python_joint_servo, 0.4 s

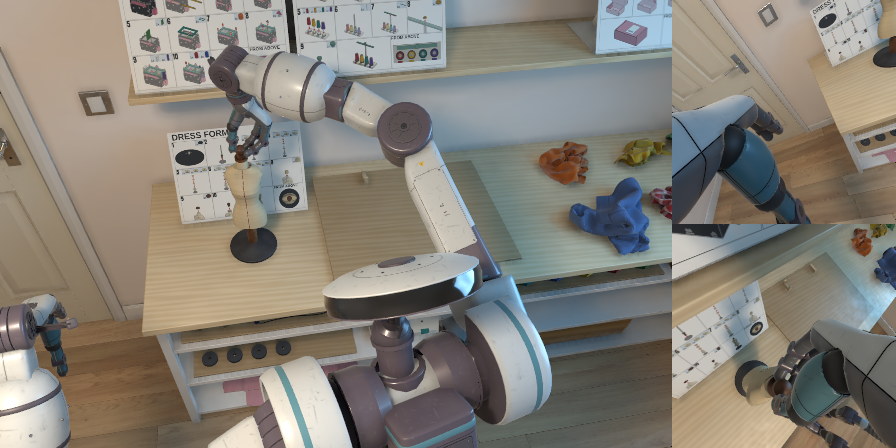R joints 147 3 -112 52 116 -97 128, 872 82 1201, -4 46 -89, 9 -88 -46, 18, tips 22 39 153, 34 78 154, 8 77 154. L joints 28 60 46 120 71 -103 7, 503 597 1106, 0 0 -100, -100 0 0, 119, tips 22 14 152, 30 -130 154, 6 -130 154. Torso joints 410. Base. Camera -305 301 2150, 63 -27 -73, -38 -92 1
right.servo_j([2.558, 0.055, -1.961, 0.911, 2.020, -1.698, 2.234])
right.gripper.move(0.018)
right.move_thumb(0.022, 0.039, 0.153)
right.move_index(0.034, 0.078, 0.154)
right.move_middle(0.008, 0.077, 0.154)
left.servo_j([0.482, 1.050, 0.797, 2.091, 1.245, -1.804, 0.127])
left.gripper.move(0.119)
left.move_thumb(0.022, 0.014, 0.152)
left.move_index(0.030, -0.130, 0.154)
left.move_middle(0.006, -0.130, 0.154)
torso.move(0.410)
base.move(0.000, 0.000, 0.000)

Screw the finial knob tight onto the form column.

right.servo_j([2.567, 0.020, -1.994, 0.875, 2.132, -1.754, 2.781])
right.gripper.move(0.004)
right.move_thumb(0.022, 0.051, 0.149)
right.move_index(0.033, 0.072, 0.153)
right.move_middle(0.008, 0.071, 0.152)
left.servo_j([0.482, 1.049, 0.798, 2.093, 1.245, -1.806, 0.128])
